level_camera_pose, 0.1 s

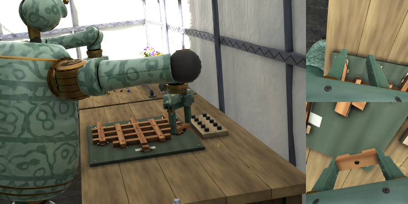R 52 449 1529, 0 100 0, 67 0 75, 69. L -275 358 1991, 0 100 0, 99 0 15, 37. Base. Camera 515, -2 23 97, 99 10 0
R513612632500600500567500575069 L431589748500600500599500515037 B500500500

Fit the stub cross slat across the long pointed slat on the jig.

R503612632500600500583500556059
